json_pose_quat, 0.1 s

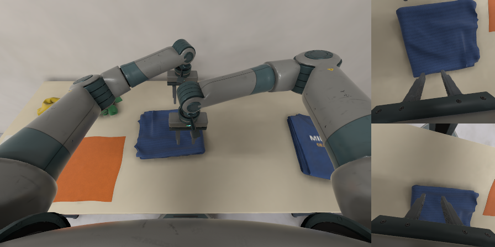R 438 0 917, 0 5 -100, -6 100 5, 51. L 667 23 917, -1 5 -100, -5 100 5, 52. Base. Head 0 55. Camera 129 1 1490, 57 0 -82, 0 -100 0
{"right": {"position": [0.438, 0.000, 0.917], "rotation": [0.001, -0.029, 0.999, 0.026], "gripper": 0.051}, "left": {"position": [0.667, 0.023, 0.917], "rotation": [0.002, 0.027, -0.999, -0.027], "gripper": 0.052}, "base": [0.000, 0.000, 0.000], "head": [0.001, 0.959]}

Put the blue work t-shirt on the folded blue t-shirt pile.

{"right": {"position": [0.442, -0.045, 0.903], "rotation": [-0.003, -0.046, 0.997, 0.057]}, "left": {"position": [0.673, -0.022, 0.902], "rotation": [0.002, 0.045, -0.997, -0.062]}}
